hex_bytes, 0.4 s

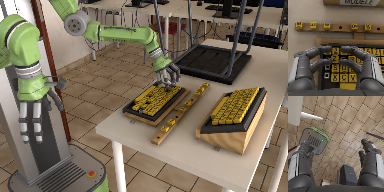R -297 443 621, 2 100 1, -11 1 -99, 126, tips 18 -74 147, 18 74 147, -18 74 147, -18 -74 147. L 114 596 1094, 47 82 -31, -54 0 -84, 17, tips 18 17 130, 18 -16 129, -18 -16 129, -18 16 130. Base. Camera 653, -2 51 86, 100 4 0

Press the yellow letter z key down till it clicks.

8008008008008008000008008008008008008008008008008008008008117F4807800800800EC68007CB81080081781580081A8158007EF815800800800
